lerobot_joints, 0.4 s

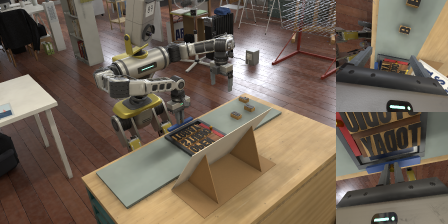R joints 103 15 -105 108 -81 75 90, 354 -1 77, 0 0 -100, 1 -100 0, 13. L joints 99 53 -79 106 101 -106 -34, 414 230 205, 0 0 -100, 100 0 0, 104. Torso joints 382. Base. Camera 1405 -774 904, -71 48 -51, 60 79 -10
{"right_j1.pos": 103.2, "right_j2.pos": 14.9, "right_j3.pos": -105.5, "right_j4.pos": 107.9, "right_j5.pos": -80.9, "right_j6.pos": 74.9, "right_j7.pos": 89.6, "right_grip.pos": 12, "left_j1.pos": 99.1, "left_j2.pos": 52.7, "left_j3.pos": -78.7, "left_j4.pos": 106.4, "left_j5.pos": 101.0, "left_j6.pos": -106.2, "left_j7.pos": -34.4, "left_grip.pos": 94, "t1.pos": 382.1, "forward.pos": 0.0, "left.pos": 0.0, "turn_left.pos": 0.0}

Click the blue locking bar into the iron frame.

{"right_j1.pos": 102.1, "right_j2.pos": 14.8, "right_j3.pos": -106.2, "right_j4.pos": 104.9, "right_j5.pos": -81.9, "right_j6.pos": 74.5, "right_j7.pos": 87.5, "right_grip.pos": 6, "left_j1.pos": 99.1, "left_j2.pos": 52.7, "left_j3.pos": -78.7, "left_j4.pos": 106.4, "left_j5.pos": 101.0, "left_j6.pos": -106.2, "left_j7.pos": -34.4, "left_grip.pos": 94, "t1.pos": 382.2, "forward.pos": 0.2, "left.pos": 0.0, "turn_left.pos": 0.0}
